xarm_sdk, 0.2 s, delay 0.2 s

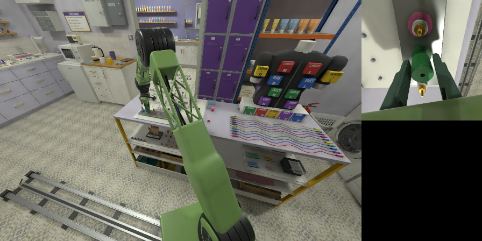R 920 213 899, 1 0 -100, -95 32 -1, 38. Base. Head -16 40. Camera 22 172 1495, 74 -21 -64, -27 -96 0
arm.set_servo_cartesian([920.0, 212.7, 899.3, -179.6, 0.2, -108.9])
arm.set_gripper_position(312)
base.move(0.0, 0.0, 0.0)
head.move(-15.6, 39.9)

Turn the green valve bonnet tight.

arm.set_servo_cartesian([920.0, 212.6, 898.9, -179.7, -0.2, -71.5])
base.move(0.0, 0.1, 0.0)
head.move(-15.7, 39.9)
